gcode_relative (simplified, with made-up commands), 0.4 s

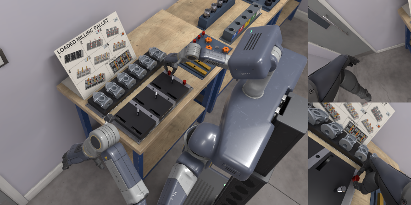R 494 -289 50, 0 0 -100, 99 -10 0, 11, tips 16 27 124, 17 61 126, 7 45 63, -10 43 56, -22 42 50. L 403 438 271, -13 7 -99, -93 -35 10, 96, tips 15 12 123, 21 -106 124, 4 -106 125, -13 -107 122, -28 -104 102. Base. Camera -4 662 1215, 31 -50 -81, -83 -56 3

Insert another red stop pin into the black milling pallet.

T1 G91 G1 X4.3 Y-57.3 Z31.7 A-0.2 B0.0 C-5.4 S26.1
T1 M100 (thumb) -1.4 -6.7 0.1
T1 M100 (index) -0.9 12.5 -0.1
T1 M100 (middle) 0.0 -0.7 7.7
T1 M100 (ring) 0.4 -2.1 7.9
T1 M100 (little) 0.4 -2.0 5.7
